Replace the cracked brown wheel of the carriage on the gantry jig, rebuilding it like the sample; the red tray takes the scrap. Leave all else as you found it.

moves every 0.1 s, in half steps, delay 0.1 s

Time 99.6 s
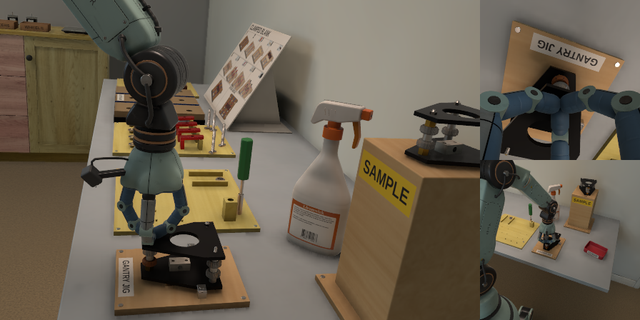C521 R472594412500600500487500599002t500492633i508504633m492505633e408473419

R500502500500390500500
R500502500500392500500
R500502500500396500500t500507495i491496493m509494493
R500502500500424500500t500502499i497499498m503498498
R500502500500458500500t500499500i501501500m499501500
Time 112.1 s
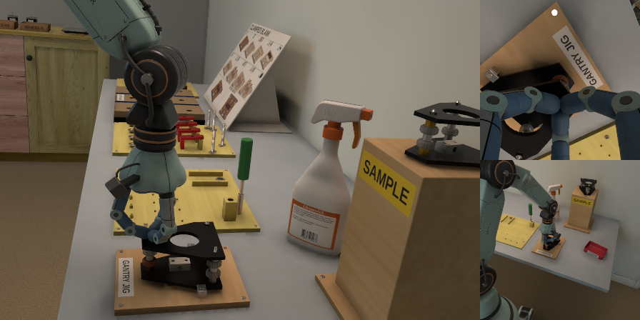C521 R472594412500600500432500573002t500491632i508504633m492505633e408473419

R502502500500424500500t500502499i497498498m503498498
R502502500500458500500t500499500i501500500m499500500
R500502500500482500500t500496500i503502500m497502500
Ri504502500
R500500500m497502500
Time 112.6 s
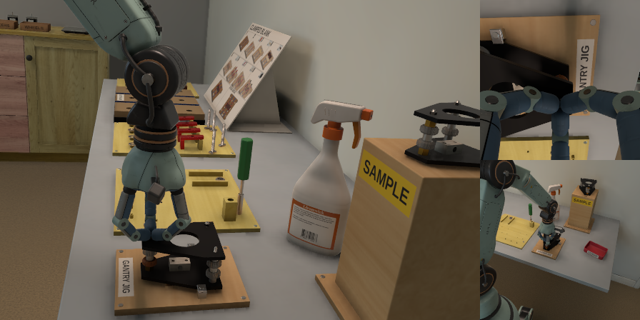C521 R472594412500600500405500532005t500489632i509505633m491506633e408473419

Rm498501500
hold
R500500500500510500500
R500500500500528500500
R500500500500562500500
R500500500500594500500
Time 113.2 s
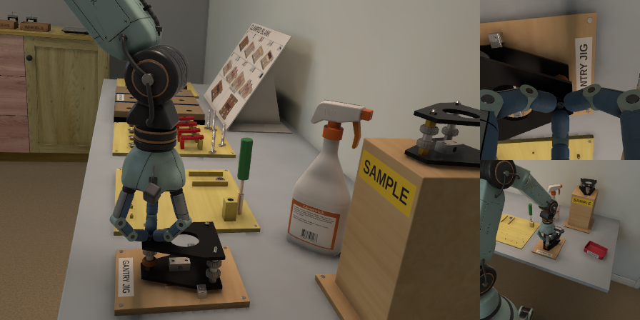C521 R472594412500600500409500541010t500487632i512507633m489507633e408473419

R500500500500608500500
R500500500500608500500
R500500500500610500500
R500500500500612500500
R500500500500610500500
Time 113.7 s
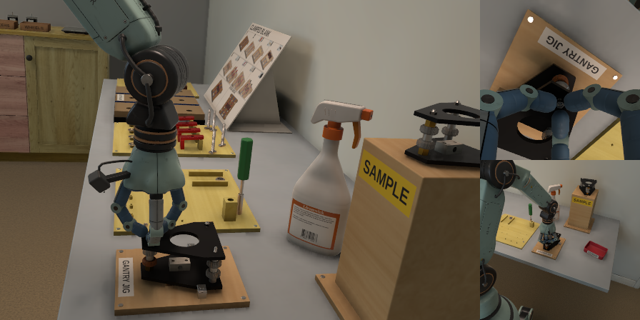C521 R472594412500600500483500599010t500487632i512507633m489507633e408473419

R500500500500610500500
R500500500500610500500
R500500500500610500500
R500500500500610500500
R500500500500610500500
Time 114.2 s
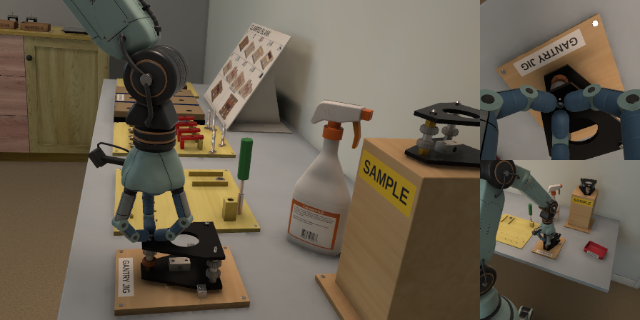C521 R472594412500600500577500563010t500487632i512507633m489507633e407473419

R500500500500610500500
R500500500500610500500
R500498500500612500500
R500498500500610500500
R500500500500610500500
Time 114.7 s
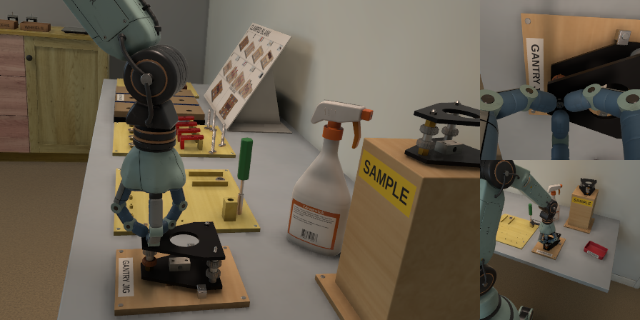C521 R472594412500600500594500465010t500487632i512507633m489507633e407473419

R500502500500612500500
R500500500500610500500
R500500500500610500500
R500500500500610500500
R500500500500608500500
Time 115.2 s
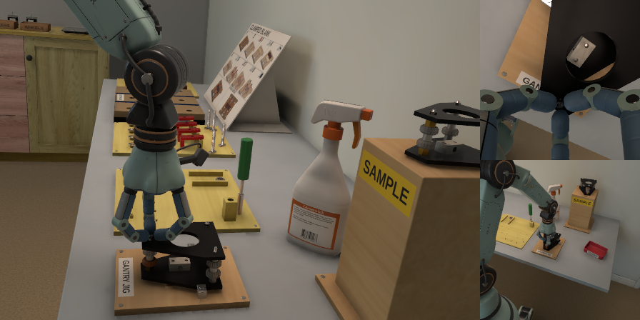C521 R472594412500600500516500401010t500487632i512507633m489507633e408473419

R500500500500612500500
R500500500500606500500t500505500i495498500m504497500
R500500500500574500500
R500500500500540500500t500505500i495497500m504497500
R500500500498506500500t500505500i495497500m505497500
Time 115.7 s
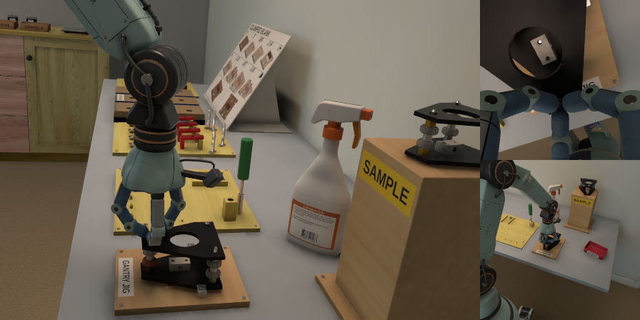C521 R472594412500600501430500428004t500491633i509506633m491505633e408473419

R500500500498478500500t500501499i498498498m502499498
R500500500500440500500t500503497i495497496m505497496
R500502500502406500500i495497495m505497495
R500500500500390500500t500504496i495497495
R500500500500390500500i494497495m506497495
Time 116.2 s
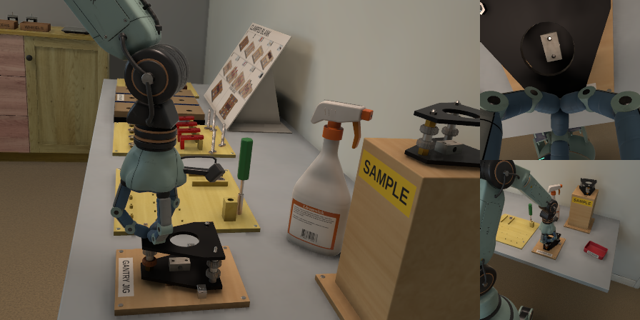C521 R472593412500600500460500408002t500491633i508504633m492504633e407473419

R500500500500390500500t500505496
R500500500500390500500t500506496i492496494m507496494
R502500500500388500500
R502500500502388500500t500507495i491495493m509495493
R502500500502390500500
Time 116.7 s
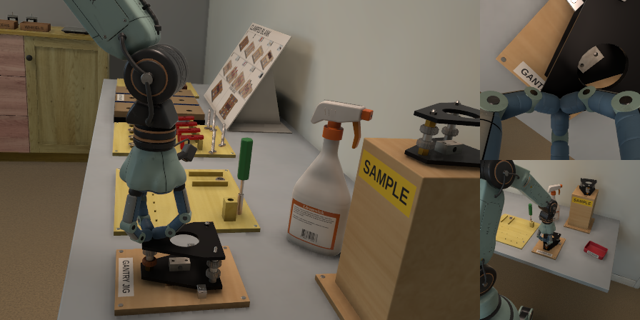C521 R472593412500600500560500420002t500491633i508504633m492504633e407473419

R502500500500390500500t500508495i490495492m510494492
R502500500498390500500t500508494i489494491m511494491
R502500500500390500500
R502500500500390500500
R502500500500390500500
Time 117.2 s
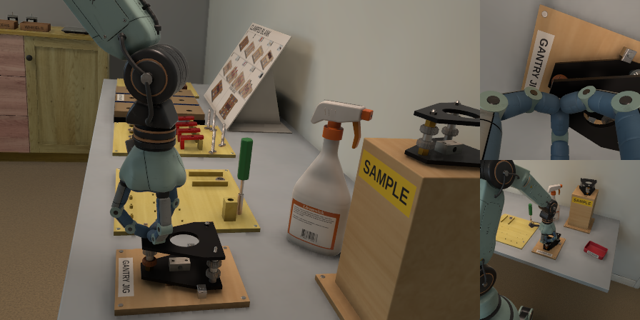C521 R472593412500600500599500512002t500491633i508504633m492504633e407473419

R502500500500390500500
R502500500500390500500
R502500500500388500500
R502500500500390500500
R502500500500390500500
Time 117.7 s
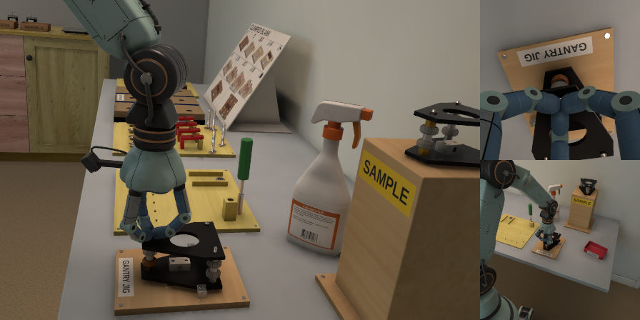C521 R472593412500600500539500592002t500491633i508504633m492504633e407473419

R502500500500390500500
R502500500500390500500
R500500500500390500500
R500500500500388500500
R500500500500396500500t500506496i491496494m508495494
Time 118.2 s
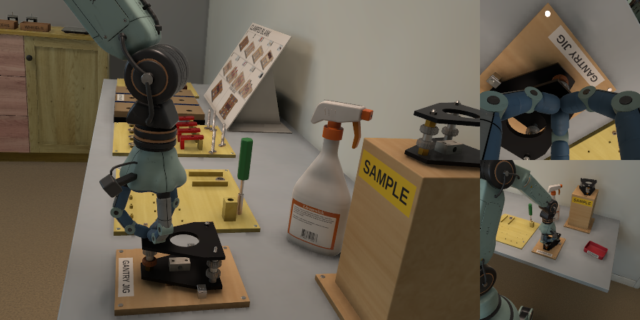C521 R472593412500600500439500579002t500491633i508504633m492505633e407473419

R500500500500426500500t500502499i497498498m503498498
R500500500500458500500t500499500i501501500m499501500
R500500500500482500500t500497500i503502500m497502500
Rt500496500i504502500m496502500
hold
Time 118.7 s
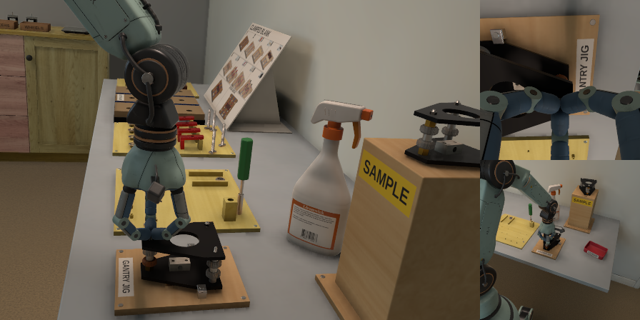C521 R472593412500600500405500532003t500491633i508505633m492505633e407473419

Rt500498500
R500500500500502500500
R500500500500512500500
R500500500500528500500
R500500500500562500500
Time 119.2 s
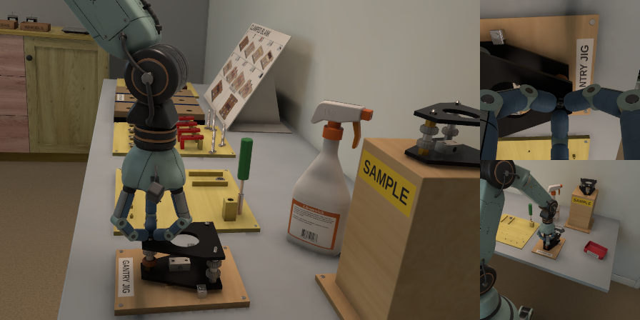C521 R472593412500600500406500535010t500487633i512506633m488507633e407473419

R500500500500594500500
R500500500500606500500
R500500500500608500500
R500500500500612500500
R500500500500612500500
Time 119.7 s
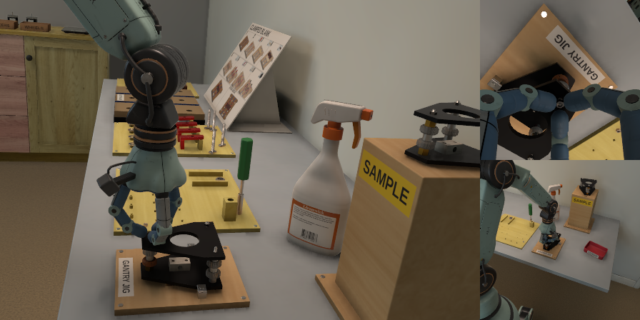C521 R472593412500600500462500593011t500487633i512506633m488507633e407473419

R502500500500610500500
R502500500500610500500
R500500500500610500500
R498500500500612500500
R500500500500612500500
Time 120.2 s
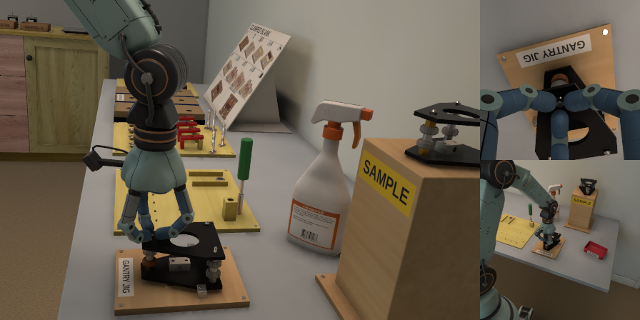C521 R472593412500600500562500579011t500487633i512506633m488507633e407473419

R500500500500612500500
R500500500500610500500
R500500500500608500500
R500500500500610500500
R500500500500610500500
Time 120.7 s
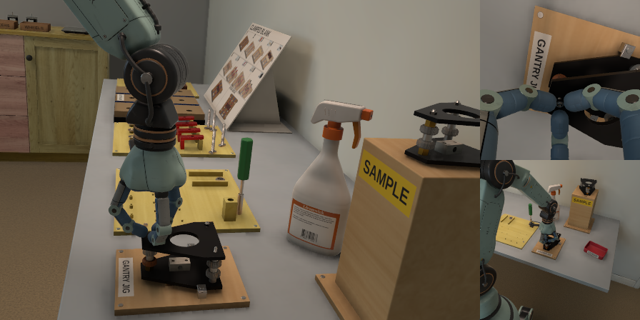C521 R472593412500600500599500485011t500487633i512506633m488507633e407473419

R500500500500610500500
R500500500500612500500
R500500500500610500500
R500500500500610500500
R500500500500608500500
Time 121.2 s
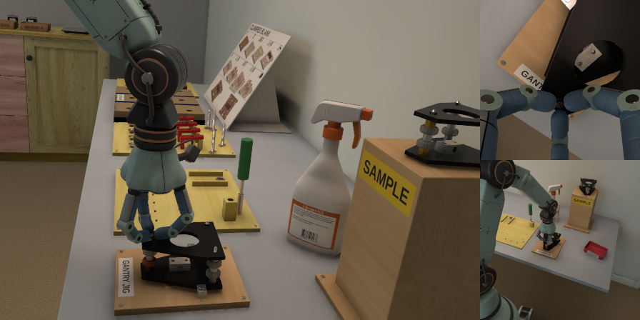C521 R472593412500600500536500407011t500487633i512506633m488507633e407473419

R500500500500610500500
R500500500500612500500
R500500500500604500500t500505500i495497500m505498500
R500500500500574500500
R500500500498538500500t500505500m505497500
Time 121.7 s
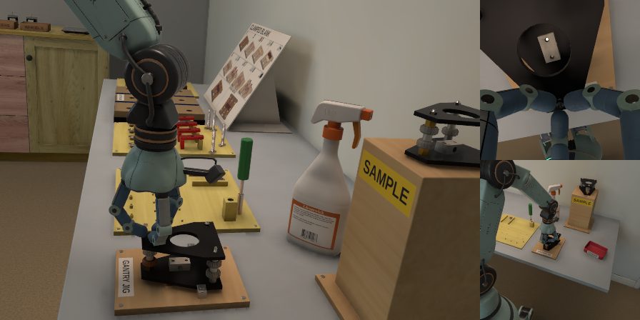C521 R472593412500600500438500421009t500488633i511506633m489506633e408473419

R500500500498506500500t500505500i495497499m505497499
R500500500500478500500t500502499i497499498m503498498
R500502500502440500500t500503496i495497495m505497495
R500502500500406500500t500503496
R500500500500392500500i494497495m506496495
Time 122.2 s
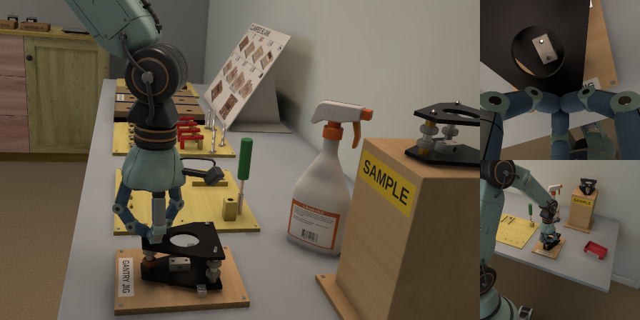C521 R472593412500600500443500418002t500492633i508504633m492505634e407473419

R500500500500388500500t500505497i493497495
R500500500500390500500m507496495
R500500500500390500500t500506496i492496494m508496494
R500500500502390500500
R500500500502390500500t500507495i490495493m509495493
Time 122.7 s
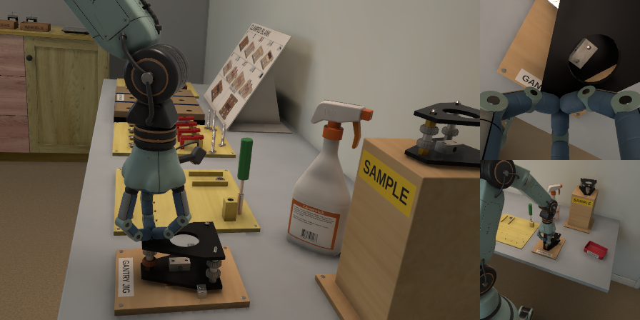C521 R472593412500600500542500409002t500491633i508504633m492505633e407473419

R500500500500390500500i490495492m510494492
R500500500500388500500
R500500500500390500500t500508494i489494491m511493491
R502500498500390500500
R500500500500388500500
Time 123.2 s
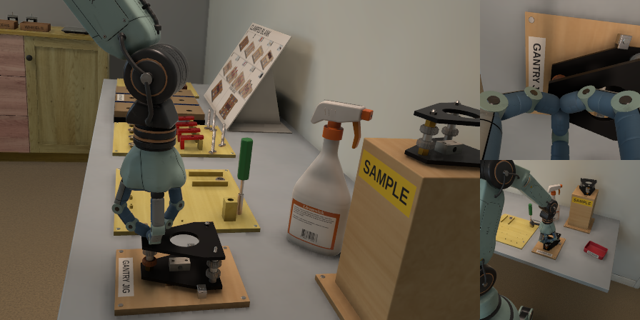C521 R472593412500600500600500491002t500491633i508504633m492505633e407473419

R500500500500390500500
R500500500500390500500
R500500500500390500500
R500500500500388500500
R500500500500390500500
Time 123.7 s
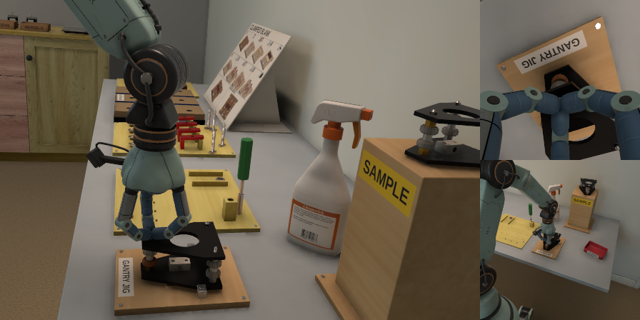C521 R472593412500600500557500582002t500491633i508504633m492505633e407473419

R500500500500392500500
R500500500500388500500
R500500500500390500500
R500500500500390500500
R500500500500390500500
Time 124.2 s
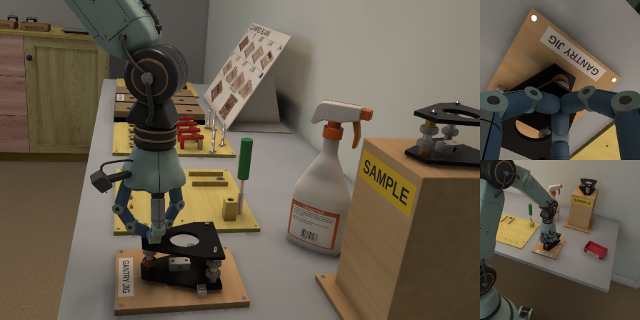C521 R472593412500600500458500591002t500491633i508504633m492505633e407473419

R500500500500396500500t500506496i491496494m508495494
R500500500500426500500t500502499i497498498m503498498
R500500500500458500500t500499500i501501500m499501500
R500500500500482500500t500496500i503502500m497502500
Rt500494500i505503500m495503500
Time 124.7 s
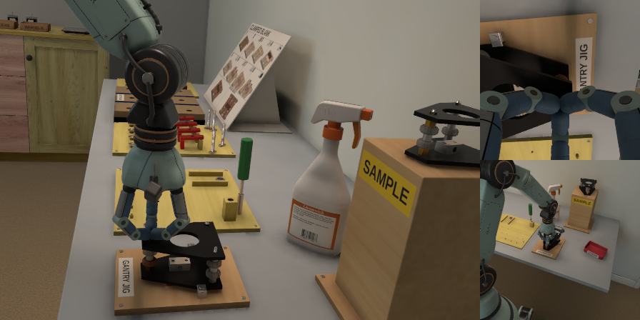C521 R472593412500600500406500534002t500491633i508504633m492505633e408473419

Ri505503500
Ri503502500
hold
hold
R500502500
R500504500500502500500t500505500i495498500m505497500
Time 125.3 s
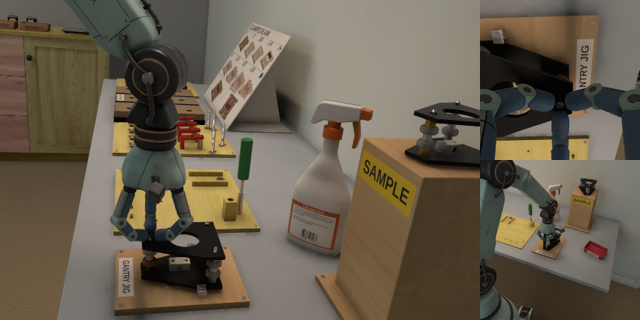C521 R472593412500600500405500532014t500485633i513507633m487508633e408473419

R500504500
Rt500505500i495498500
Rt500505500i495497500m505497500
Rt500500499i499499499m501499499
Rt500502498i497498497m504497497
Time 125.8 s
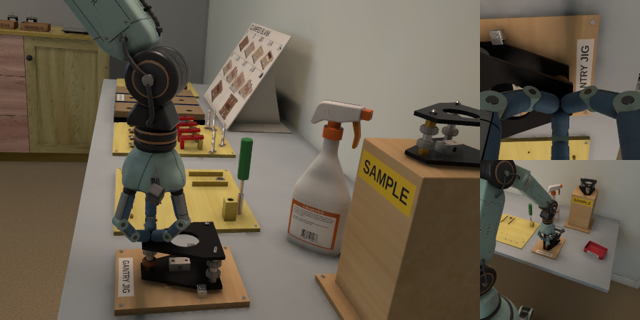C521 R472594412500600500406500533004t500490633i509505633m492505634e408473419

Rt500502497i495497495m505497495
Ri496497496
hold
Rm504498497
hold
Ri496498498
R500498500
hold
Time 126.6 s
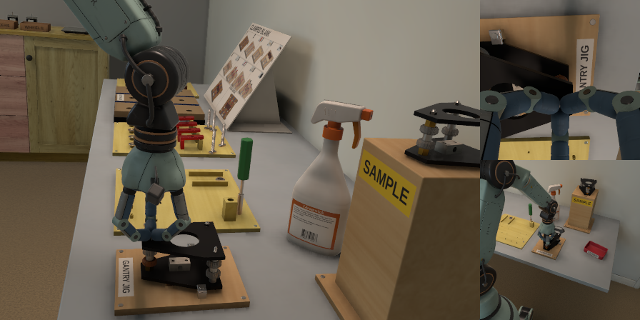C521 R472594412500600500406500533002t500491632i508505632m492505632e408473419

R500498500
R502496500t500503498i495497496m505497496
Rt500504498i494497496m506497496
R500498500i494496495m506496495
hold
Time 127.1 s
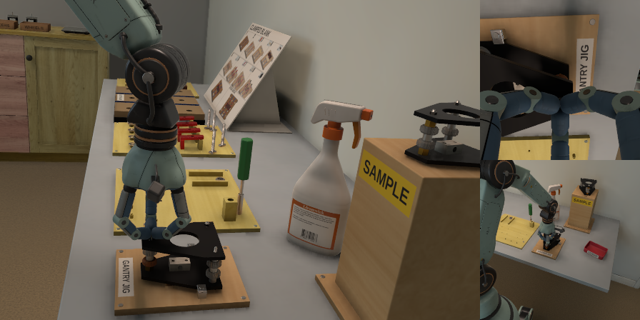C521 R472593412500600500406500533002t500491632i508505632m492505632e407473419

Rt500504497
hold
hold
R500494500
R500488500500502500500
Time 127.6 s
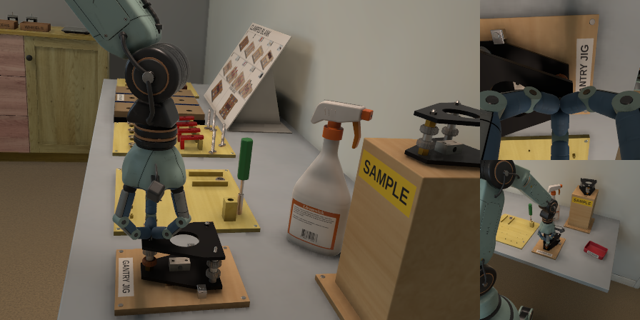C521 R472593412500600500406500533002t500491632i508504632m492505632e407473419

R498482504500512500500
R494480510500526500500
R491490522500552500500
R487504533500576500500
R484514539500590500500
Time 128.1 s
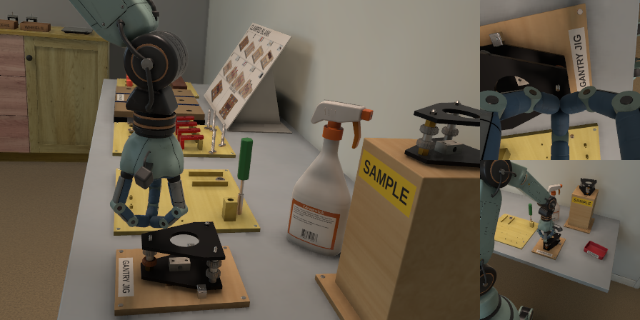C521 R470589415500600500415500553002t500491632i508504632m492505632e404471420

R482516543500598500500
R482516543500600500500
R484516543500602500500
R482516543500602500500
R482516543500600500500
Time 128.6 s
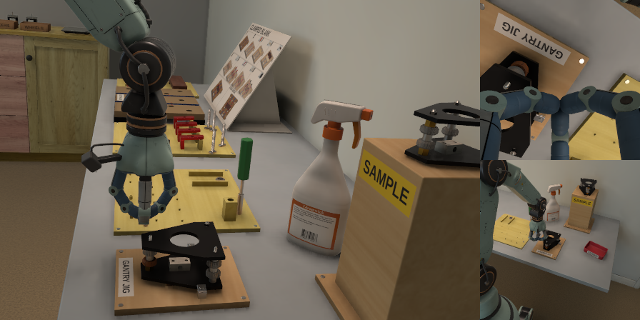C521 R466593426500600500491500600002t500491632i508504632m492504632e403471423

R482516543500602500500
R482518543502602500500
R482518543502602500500
R482518543500602500500
R482518543500604500500
